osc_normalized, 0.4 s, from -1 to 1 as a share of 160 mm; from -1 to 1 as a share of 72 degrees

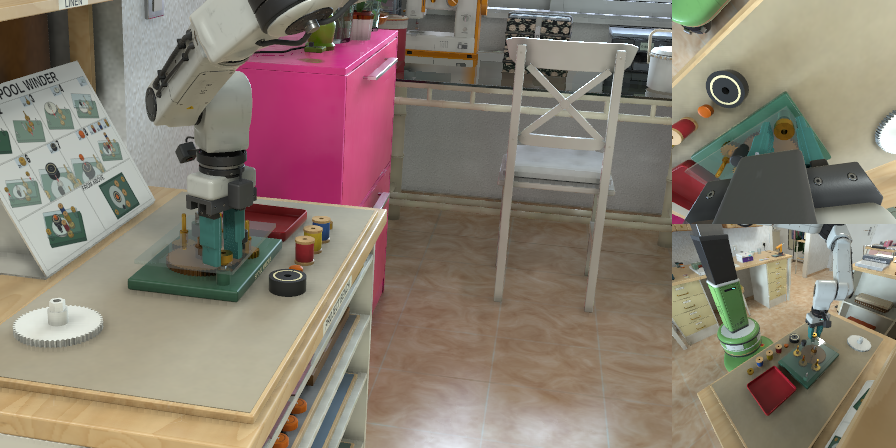R 696 71 77, 0 0 -100, 41 91 0, 34. Base. Camera 281 1294 554, 19 -93 -32, -98 -21 3

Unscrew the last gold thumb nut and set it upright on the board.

[0.000, 0.000, 0.000, 0.000, 0.000, 0.000, 1.00, 0.000, 0.000, 0.000]
